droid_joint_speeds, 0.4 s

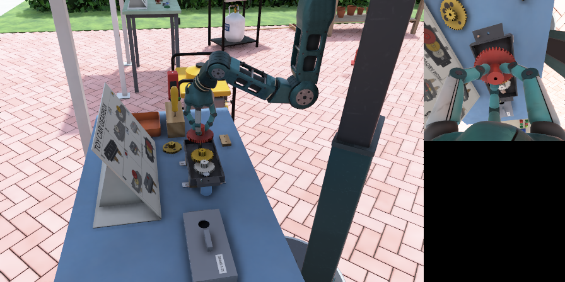R joints -34 -7 124 -23 -83 -146, 351 129 157, 0 1 -100, -100 8 0, 23, tips 0 -18 152, 18 10 153, -18 11 152. Torso joints 832. Base. Camera -162 962 727, 41 -74 -54, -87 -50 1

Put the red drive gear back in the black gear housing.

[-0.02, 0.00, -0.08, -0.03, 0.05, 0.03, 0.94, 0.000, 0.000, 0.000, 0.000, 0.000, 0.000, 0.000, 0.000, 0.000, 0.000, 0.000, 0.000, 0.000]
